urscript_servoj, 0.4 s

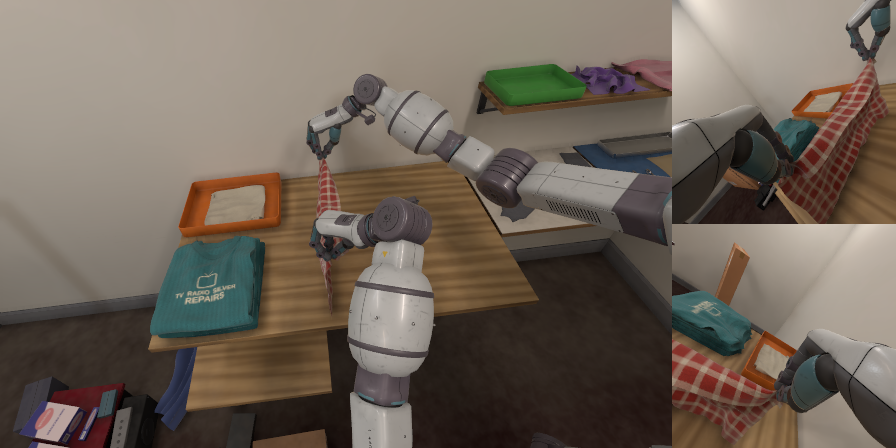R joints 79 29 -14 54 60 -69 -40, 981 -400 1034, 20 10 -97, 82 53 23, 0, tips 19 47 153, 30 59 154, 7 60 154. L joints 66 11 -51 111 -2 -101 55, 728 -72 1031, 27 2 -96, -96 -10 -28, 0, tips 22 -48 154, 31 -64 155, 4 -57 152. Torso joints 494. Base. Camera 394 356 1660, 42 -57 -71, -84 -53 -6
servoj([1.3785, 0.5040, -0.2509, 0.9397, 1.0389, -1.2102, -0.7068]) # right
rq_move(255) # right
set_thumb([0.019, 0.047, 0.153]) # right
set_index([0.030, 0.059, 0.154]) # right
set_middle([0.007, 0.060, 0.154]) # right
servoj([1.1514, 0.1997, -0.8838, 1.9406, -0.0328, -1.7591, 0.9586]) # left
rq_move(255) # left
set_thumb([0.022, -0.048, 0.154]) # left
set_index([0.031, -0.064, 0.155]) # left
set_middle([0.004, -0.057, 0.152]) # left
set_torso([0.494])
set_base([0.000, 0.000, 0.0000])

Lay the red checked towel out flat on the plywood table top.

servoj([1.3059, 0.5332, -0.2310, 1.0067, 1.0555, -1.2122, -0.7006]) # right
set_thumb([0.026, 0.085, 0.135]) # right
set_index([0.028, 0.035, 0.141]) # right
set_middle([0.007, 0.048, 0.147]) # right
servoj([1.1118, 0.1864, -0.9139, 1.9554, -0.0682, -1.7729, 0.9827]) # left
set_thumb([0.026, -0.089, 0.134]) # left
set_index([0.028, -0.035, 0.141]) # left
set_middle([0.007, -0.050, 0.147]) # left
set_base([0.000, 0.000, -0.0001])
